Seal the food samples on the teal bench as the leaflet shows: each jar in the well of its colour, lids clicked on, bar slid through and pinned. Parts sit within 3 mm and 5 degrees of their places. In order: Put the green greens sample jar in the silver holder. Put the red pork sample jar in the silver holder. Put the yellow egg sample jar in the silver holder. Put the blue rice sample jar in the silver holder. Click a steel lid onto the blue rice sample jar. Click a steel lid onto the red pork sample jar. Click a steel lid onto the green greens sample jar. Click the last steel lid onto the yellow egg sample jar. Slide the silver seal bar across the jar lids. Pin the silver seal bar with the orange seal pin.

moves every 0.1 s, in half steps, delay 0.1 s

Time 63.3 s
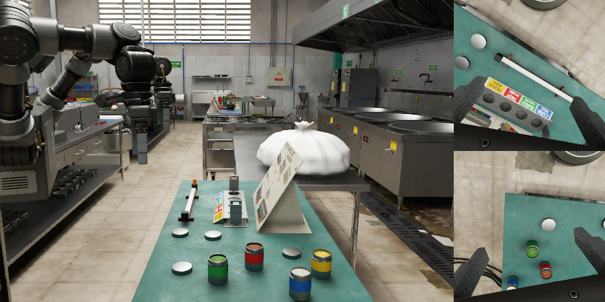C511 R447546478500600499466501594110e388475454 L440543608500600500466500594110e369471626

hold
R500496500 L500496500
R500486500e500486500 L500486500e500486500
R500472500e500470500 L500472500e500470500
R498456502e500456500 L498456500e500456500
R498446502e498450504 L498446502e498452498
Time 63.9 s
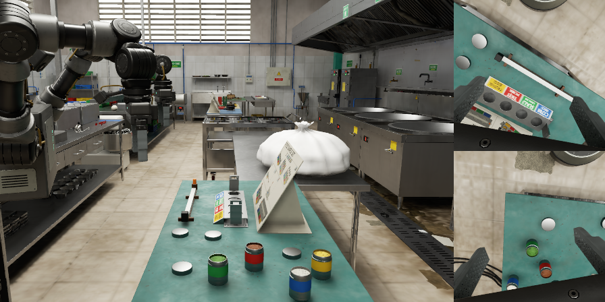C511 R447543478500600499466501594110e388470454 L441539608500600500466500594110e369466625

R498440500e497448506 L498442502e496452498
R500446500e499452504 L500446502e498454498
R500452500e500454500 L500452500e500454500
R500456500e500454500 L500456498e500454500
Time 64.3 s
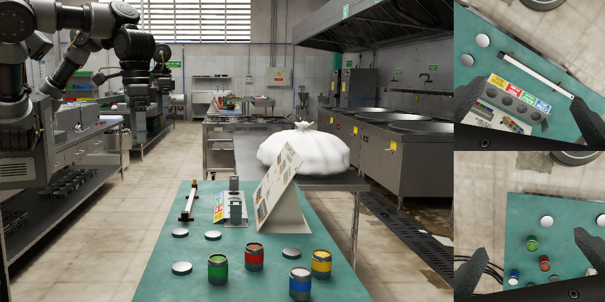C511 R447531478500600500466501594110e388461455 L440528608500600500466500594110e368457625

R500456500e500454500 L500456498e500454500
R500456500e500456500 L500456500e500454500
R500456500e502456498 L500456502e502454500
R500452500e500454500 L500452502e500452500
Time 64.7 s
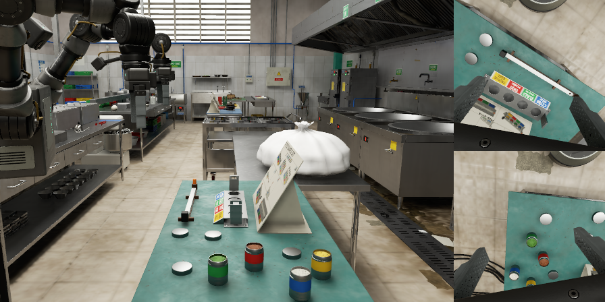C511 R447522478500600500466501594110e388452455 L440519608500600500466500594110e368448625

R500452500e500452500 L500452500e500452500
R500452500e500452500 L500452500e500452500
R498458500e501456496 L498458500e502454502
R498470502e503464492 L498470502e503458504
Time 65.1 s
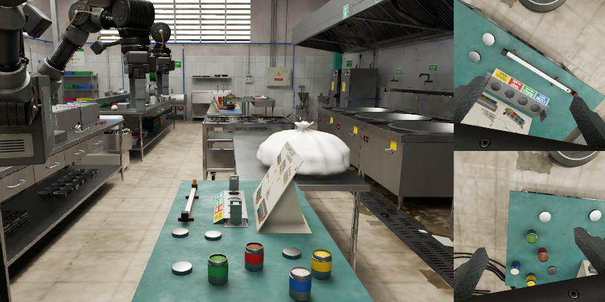C511 R447514478500600499466501594110e388443455 L440511608500600500466500594110e368439625

R500484502 L500484502e503476504
hold
R500500500
hold
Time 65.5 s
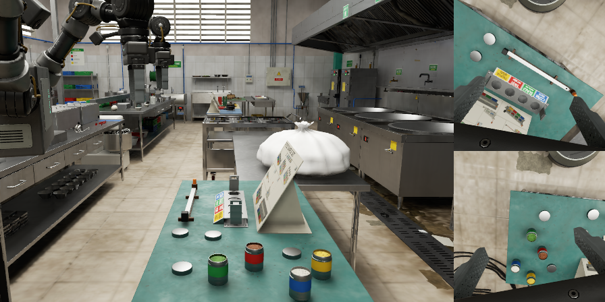C511 R447511478500600499466501594110e388440454 L440508608500600500466500594110e369436626

hold
hold
L498500500 B503500500
B512500500
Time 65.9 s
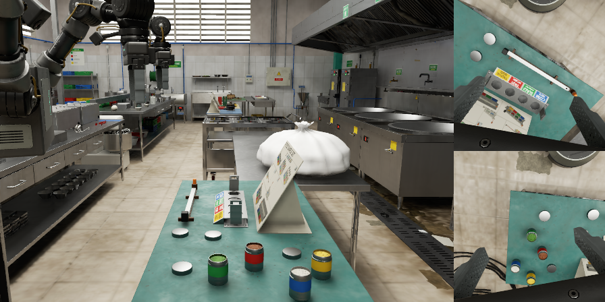C511 R447511478500600499466501594110e389440454 L440508608500600500466500594110e369436626

B525500500
B539500500
B550500500
R513504506 B559500500
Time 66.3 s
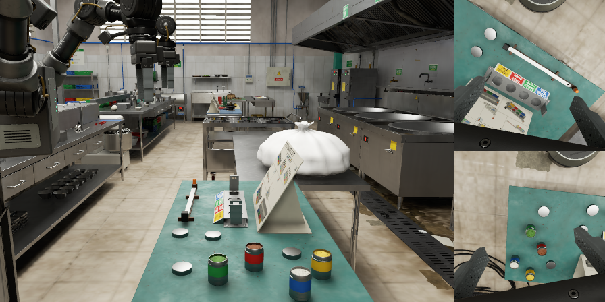C511 R457511481501600500466501594110e402440459 L450508612501600500466500594110e383436631

B563500500
B564500500
B561500500
B553500500
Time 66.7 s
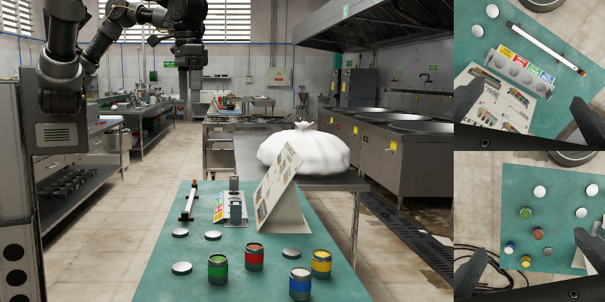C511 R483511491500600499466501594110e427440468 L476508621500600500466500594110e407436639

B543500500
B532500500
B517500500
hold
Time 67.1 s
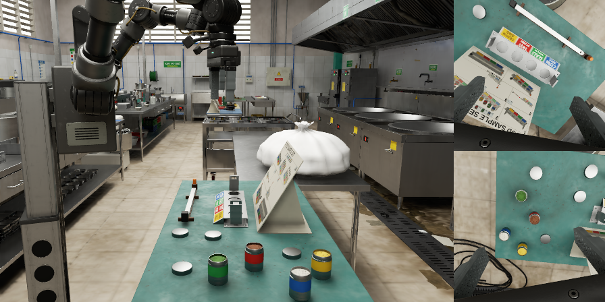C511 R500512496500600499466501594110e440440473 L493509627499600500466500594110e420436644

hold
hold
L498498500
hold
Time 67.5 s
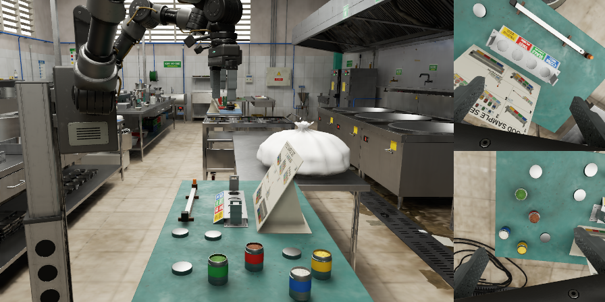C511 R498511496500600500466501594110e440440472 L491508626500600500466500594110e420436644

hold
hold
hold
hold
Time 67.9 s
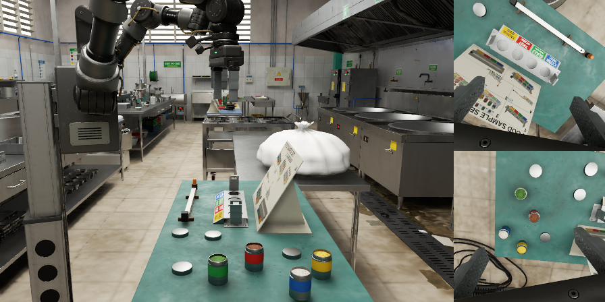C511 R499512496500600499466500594110e440440472 L492508627500600500466500594110e420436644

hold
R501500496500498500500
R501502490500494498500
R498502482500490498500
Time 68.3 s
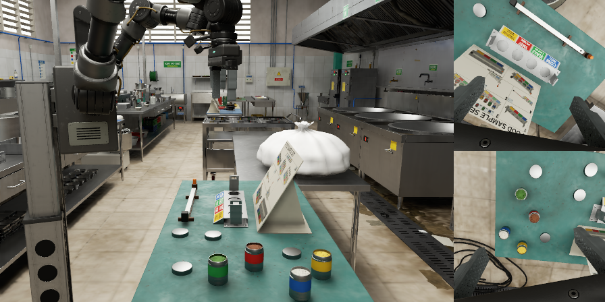C511 R498511496500600499465501594110e439440472 L492508626500600500466500594110e420436644

R493502475501486496500
R490502466501482496500
R489506460501478494500
R490508454501472494500
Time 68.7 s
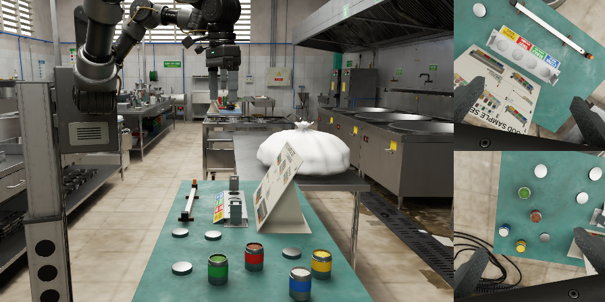C511 R497512490503600500456501590110e436442467 L491508626500600500466500594110e420436644

R486512450501468494500
R485516446501464494500
R481522443501460494500
R479526441501456494500e461528461
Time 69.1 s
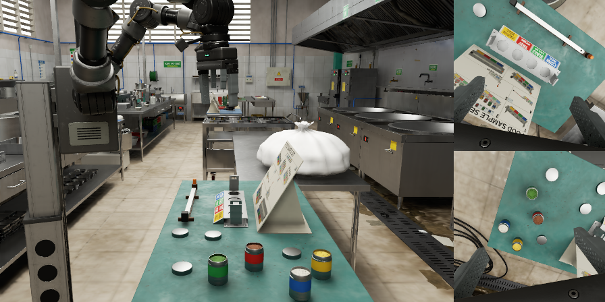C511 R495515480507600502437502578110e429447460 L492508626500600500466500594110e420436644

R477532441501452492500
R477538443499448492500
R476544449499442492500
R476552453499438492500
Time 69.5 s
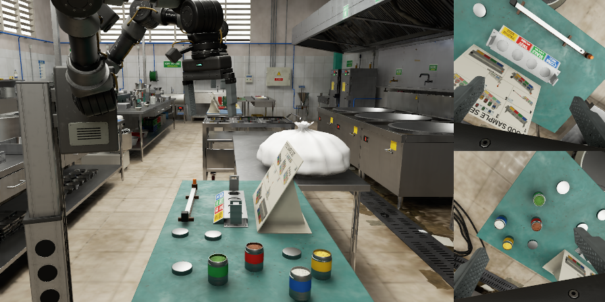C511 R490521469510599506416506553110e421454452 L491508626500600500466500594110e420436644

R477558459499434490500e470560454
R479564463497432490500e474566454
R482568471497428490500e479568459
R484572480497424490500e485566464
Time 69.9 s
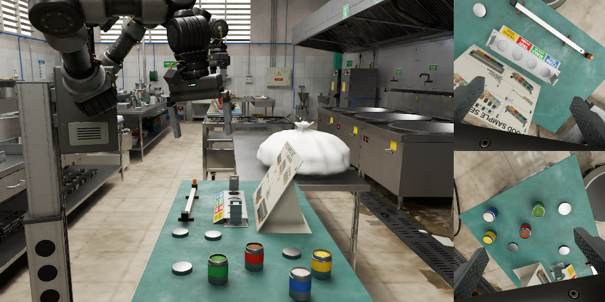C511 R486533461513599511401512512110e416466443 L492508626500600500466500594110e420436644

R487574490498422488500e490566468
R490574499498420488500e494570469
R493574507496416485500e501572474
R498572514496414485500e507572477
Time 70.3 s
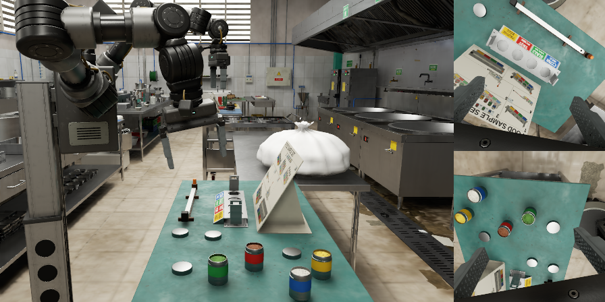C511 R484547459513598517410519460110e414480437 L492508626500600500466500594110e420435644

R503570521494414483500e510570481
R507566527494414483500e518564486
R508562533494412483500e522560489
R510556536494414481500e523556493
